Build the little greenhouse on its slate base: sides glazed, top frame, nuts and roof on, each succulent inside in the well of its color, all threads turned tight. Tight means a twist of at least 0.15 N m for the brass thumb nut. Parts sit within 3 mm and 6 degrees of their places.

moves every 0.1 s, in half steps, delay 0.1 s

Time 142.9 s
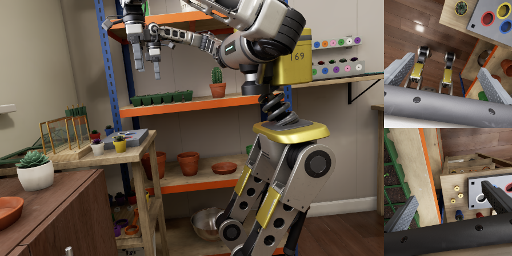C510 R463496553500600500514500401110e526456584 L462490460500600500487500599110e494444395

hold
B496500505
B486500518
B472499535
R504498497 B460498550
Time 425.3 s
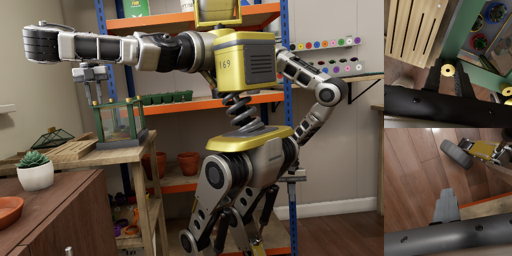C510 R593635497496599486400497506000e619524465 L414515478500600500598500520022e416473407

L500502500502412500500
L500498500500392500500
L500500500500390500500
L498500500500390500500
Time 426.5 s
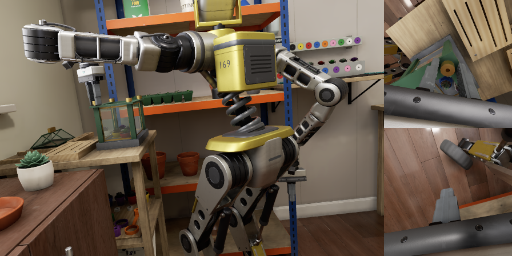C510 R593635497496599486400497506000e619524465 L414515478500600500420500559031e416473407

L500500500500390500500
L500498500500390500500
L500500500500390500500
L500500500500390500500
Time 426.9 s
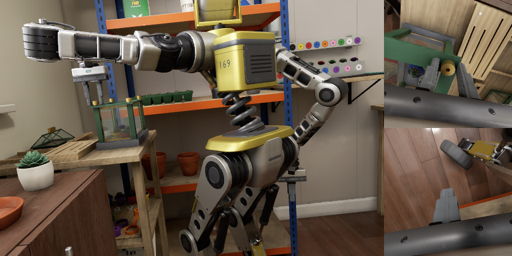C510 R593635497496599486400497506000e619524466 L414515478500600500402500481031e417472406

L500500500500390500500
L500500500500388500500e502492500
L500500500500388500500
L500500500500390500500
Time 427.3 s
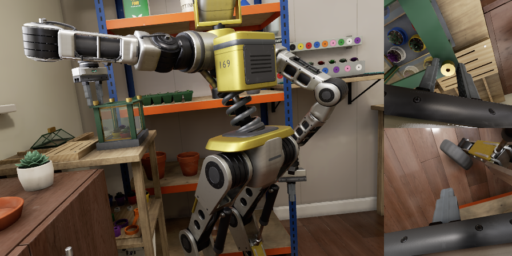C510 R593635497496599486400497506000e619524466 L414515478500600500439500421031e417472406

L500500500500390500500
L500500500500390500500
L500500500500390500500
L500500500500390500500
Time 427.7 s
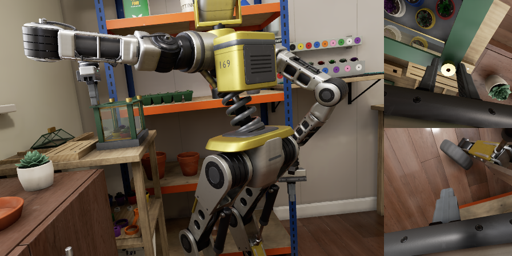C510 R593635497496599486400497506000e619524466 L414515478500600500527500404031e417472406

L500500500500390500500e502490500
L500500500500390500500
L500498500500398500500
L500500500500436498500
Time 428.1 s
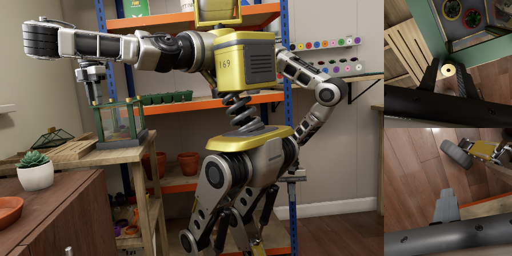C510 R593635497496599486400497506000e619524466 L414515478500600500589500454031e417471406

L500500500500476498500
L500500500500496500500
hold
L500500500500508500485
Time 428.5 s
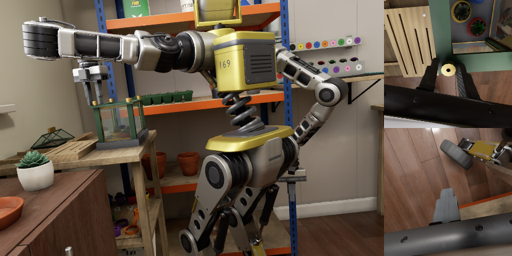C510 R593635497496599486400497506000e619524466 L414515478500600500596500473031e417471406

L500500500500546500500
L500500500500588500500
L500502500500608500500
L500502500500610500500
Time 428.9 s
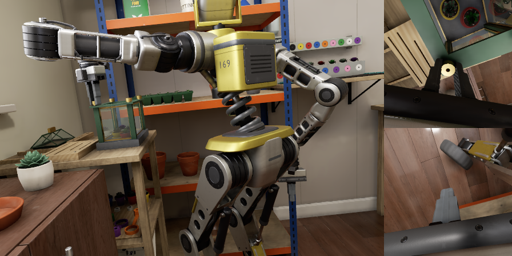C510 R593635497496599486400497506000e619524466 L414515478500600500575500434021e417471406

L500502500500610500493
L500502500500610500500e502496498
L500502500500610500500
L500502500500610500500
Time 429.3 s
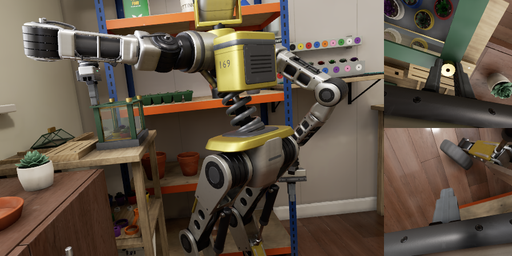C510 R593635497496599486400497506000e619524466 L414515478500600500513500401021e417471406

L500502500500610500500
L500502500500610500500
L500502500500612500500
L500502500500612500500
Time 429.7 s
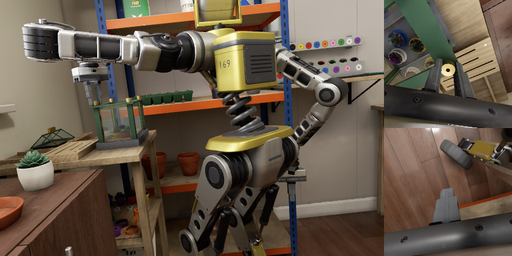C510 R593635497496599486400497506000e619524466 L414515478500600500428500430021e417472407

L500502500500610500500e502496498
L500502500500610500500
L500502500500610500500
L500502500500610500500
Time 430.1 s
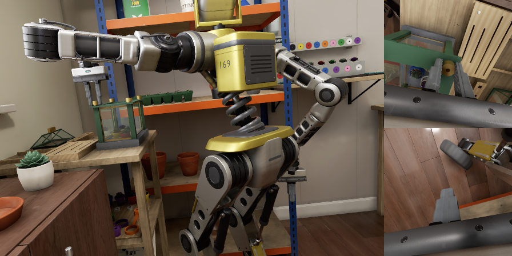C510 R593635497496599486400497506000e619524465 L414515478500600500400500496021e417472406

L500502500500610500500
L500502500500610500500
L500502500500610500500e502494498
L500502500500610500500
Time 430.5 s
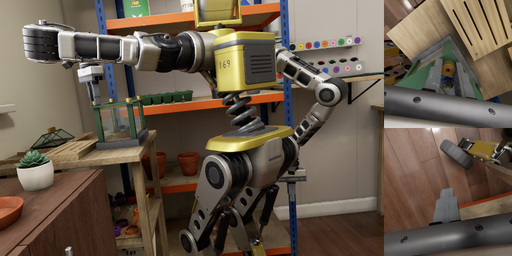C510 R593635497496599486400497506000e619524465 L414515478500600500437500577021e416473407

L500502500500612500500
L500502500500612500500
L500502500500610500500
L500502500500610500500
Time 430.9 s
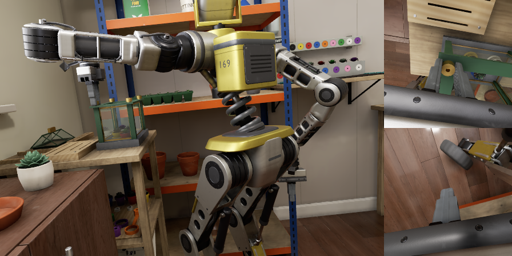C510 R593635497496599486400497506000e619524466 L414515478500600500515500599021e416472407

L500502500500610500500
L500502500500610500500
L500502500500610500500e502498498
L500502500500604500500
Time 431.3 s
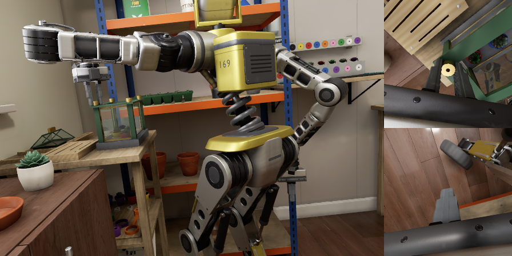C510 R593635497496599486400497506000e619524466 L414515478500600500583500556021e416473407

L500502500500564500500
L500502500500522500500
L500502500500504500500
hold
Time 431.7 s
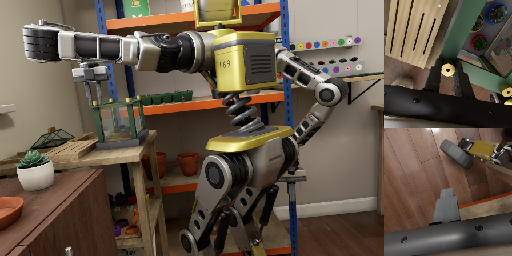C510 R593635497496599486400497506000e619524465 L414515478500600500598500520021e416472407

hold
L500502500500452500510
L500502500500406500500
L500502500500390500500
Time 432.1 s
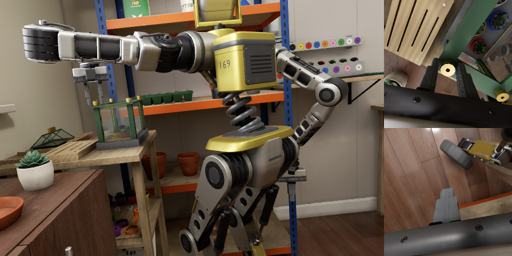C510 R593635497496599486400497506000e619524465 L414515478500600500591500542031e416473407

L500500500502390500500e503496495
L498500500500390500500
L498500500500390500500
L500500500500390500500
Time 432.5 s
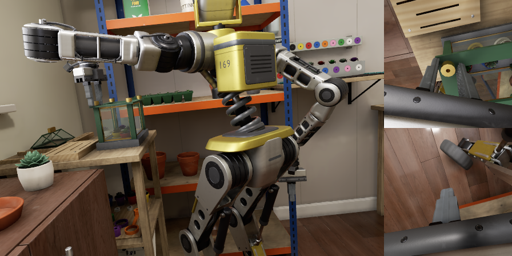C510 R593635497496599486400497506000e619524465 L414516478500600500530500595031e417472407

L500498500500390500500
L500500500500390500500
L500500500500388500500
L500500500500388500500e502494498
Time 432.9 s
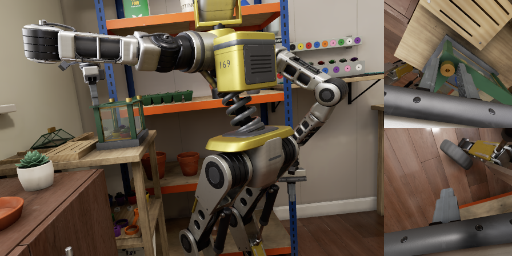C510 R593635497496599486400497506000e619524466 L414515478500600500450500587031e416473407

L500500500500390500500
L500500500500390500500
L500500500500390500500
L500500500500390500500
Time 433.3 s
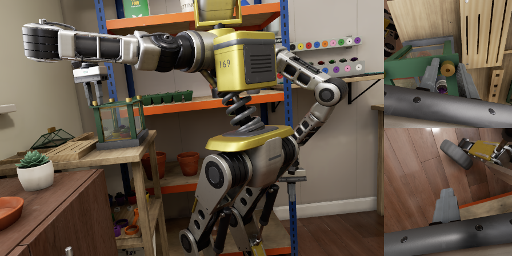C510 R593635497496599486400497506000e619524466 L414515478500600500402500522031e417472406

L500500500500390500500
L500500500500390500500e502494500
L500500500500390500500
L500498500500390500500
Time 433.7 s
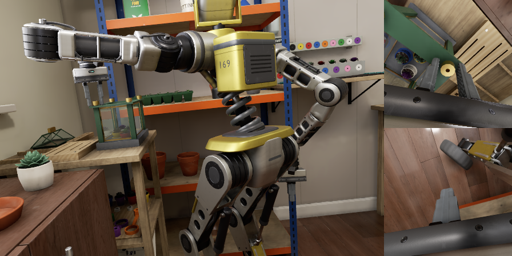C510 R593635497496599486400497506000e619524466 L414515478500600500418500443031e417472406

L500500500500390500500
L500500500500390500500
L500500500500390500500
L500500500500388500500e502490500
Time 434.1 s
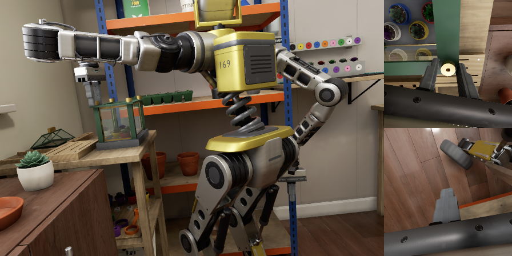C510 R593635497496599486400497506000e619524465 L414515478500600500486500401031e417472406

L500500500500388500500
L500498500500390500500
L500500500500390498500
L500500500500390500500
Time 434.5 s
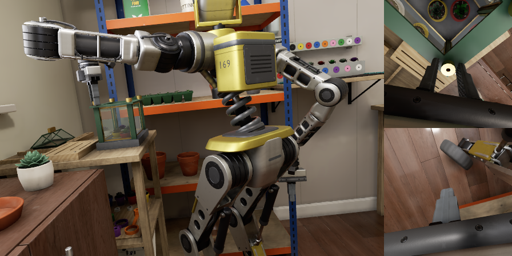C510 R593635497496599486400497506000e619524466 L414515478500600500564500423031e417471406

L500500500500398500500
L500500500500436500500
L500500500500476500500
hold
